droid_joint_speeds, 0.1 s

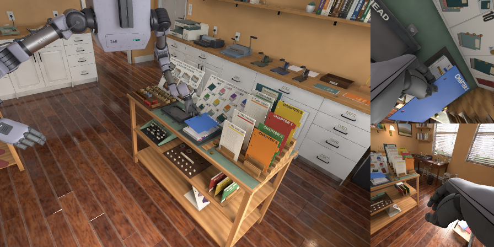R joints 4 65 81 117 -77 -41, 419 -479 307, -18 49 -85, 81 56 15, 14, tips 15 33 124, 22 62 125, 5 61 126, -11 40 66, -27 38 59. L joints -44 19 99 -18 -19 -138, 257 429 78, 96 18 -22, 23 -1 97, 0, tips 15 -43 124, 21 -53 125, 5 -52 125, -12 -43 56, -28 -40 51. Torso joints 628. Base. Camera 1236 -388 867, -67 48 -56, 53 84 8

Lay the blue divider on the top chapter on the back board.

[0.00, 0.00, 0.00, 0.00, 0.00, 0.00, 0.86, 0.000, 0.000, 0.000, 0.000, 0.000, 0.000, 0.000, 0.000, 0.000, 0.000, 0.000, 0.000, 0.000, 0.000, 0.000, 0.07, -0.07, -0.04, -0.01, -0.13, -0.13, 1.00, 0.000, 0.000, 0.000, 0.000, 0.000, 0.000, 0.000, 0.000, 0.000, 0.000, 0.000, 0.000, 0.000, 0.000, 0.000, 0.000, 0.000, 0.000, 0.00]
